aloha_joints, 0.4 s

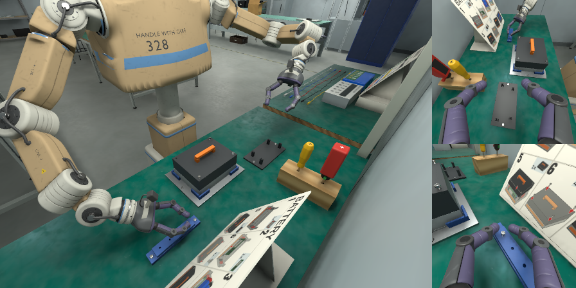R joints 27 43 -45 61 -37 24 115, 470 -271 51, 49 71 -50, 82 -57 0, 15, tips 0 -16 146, 0 16 147. L joints 56 49 -47 89 -72 16 132, 440 201 243, 13 -76 -64, -98 -18 0, 62, tips 0 40 146, 0 -39 146. Torso joints 598. Base. Camera 738 -422 578, -55 55 -63, 70 71 2
[0.972, 0.864, -0.812, 1.557, -1.249, 0.273, 2.310, 0.49, 0.000, 0.040, 0.146, 0.000, -0.039, 0.146, 0.474, 0.758, -0.778, 1.069, -0.639, 0.423, 2.000, 0.12, 0.000, -0.016, 0.146, 0.000, 0.016, 0.147, 0.598, 0.000, 0.000, 0.000]

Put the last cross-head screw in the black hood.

[0.973, 0.863, -0.812, 1.556, -1.249, 0.273, 2.310, 0.50, 0.000, 0.040, 0.146, 0.000, -0.039, 0.146, 0.464, 0.738, -0.784, 1.032, -0.617, 0.436, 1.976, 0.12, 0.000, -0.016, 0.146, 0.000, 0.015, 0.146, 0.598, 0.000, 0.000, 0.001]
